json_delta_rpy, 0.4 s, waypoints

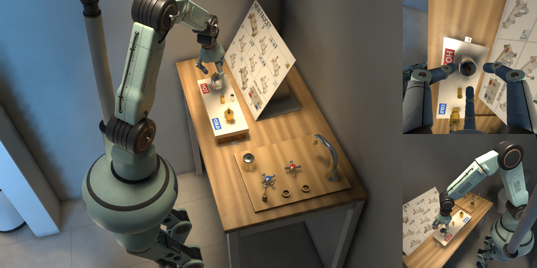R 352 334 145, 13 12 -98, 93 -35 8, 58, tips 0 -37 146, 32 18 147, -32 18 147. Base. Camera 14 -988 1323, 12 65 -75, 96 -28 -9

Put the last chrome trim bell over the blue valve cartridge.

{"arm": {"position": {"x": -1.7, "y": -89.5, "z": 31.0}, "rotation": {"roll": 6.7, "pitch": -4.6, "yaw": -15.1}, "thumb": {"thumb_x": 0.0, "thumb_y": -0.7, "thumb_z": -0.1}, "index": {"index_x": 0.7, "index_y": 0.5, "index_z": -0.1}, "middle": {"middle_x": -0.6, "middle_y": 0.5, "middle_z": -0.1}}, "base": {"forward": -0.1, "left": 0.0, "turn_left": 0.0}}
